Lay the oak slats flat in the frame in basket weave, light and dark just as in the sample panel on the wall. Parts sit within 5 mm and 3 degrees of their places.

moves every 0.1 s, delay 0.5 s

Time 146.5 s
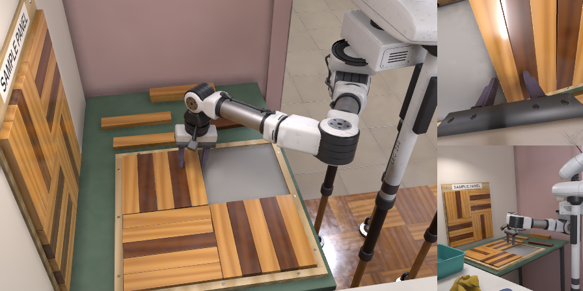C542 R482735495488599498401488489054e565673448

R497499541499519498500e471497518
R497499541499519499500e471498520
R497499542499519499500e471501521
R496498542499519499500e471500523
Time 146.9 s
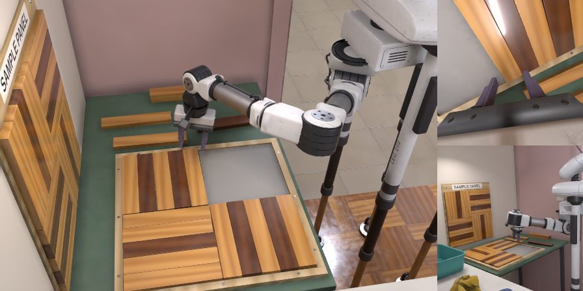C542 R481732511490599498401490514057e555671453

R496498541499519498500e471500525
R497499541499518498500e472501526
R497499541499518498500e473503527
R497498542500519499500e475502528
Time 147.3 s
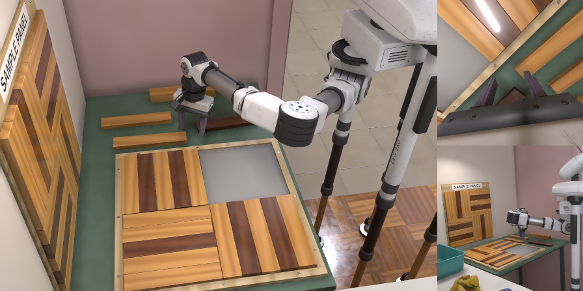C542 R480732528492600499409493541057e543670461

R497498542500519499500e477501528
R497499541500519499500e477502531
R497499541499519498500e478503532
R497499542500519498500e479503534
